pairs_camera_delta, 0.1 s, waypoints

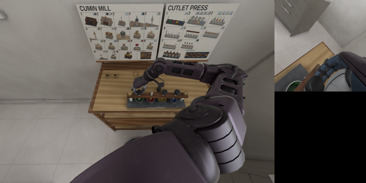R 11 1 558, 0 54 84, -98 15 -10, 25, tips 12 19 104, 20 57 105, 4 56 105, -8 35 47, -18 35 42. Base. Head -30 57. Camera 611, 0 -54 -84

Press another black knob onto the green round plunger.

position x=+0 y=-7 z=-9 rotation rx=+0.0 ry=+0.1 rz=+0.3 grip=-15 thumb thumb_x=+3 thumb_y=+29 thumb_z=-10 index index_x=-2 index_y=-14 index_z=-4 middle middle_x=+0 middle_y=-14 middle_z=-6 ring ring_x=+0 ring_y=+0 ring_z=+0 little little_x=+0 little_y=+0 little_z=+0 | base forward=+0 left=+0 turn_left=+0.0 | head pan=-0.3 tilt=-0.2
